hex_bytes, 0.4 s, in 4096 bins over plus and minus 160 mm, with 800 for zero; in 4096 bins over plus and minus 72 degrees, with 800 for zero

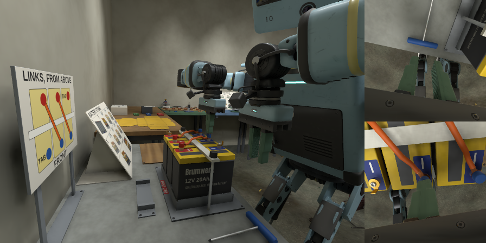R 112 149 640, 0 100 0, -42 0 91, 0. L 187 144 380, 4 100 3, -29 -1 96, 22. Base. Camera 352, 1 19 98, 100 -5 0

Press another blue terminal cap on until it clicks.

800800849800800800FFF800800800800800800CD4800800800
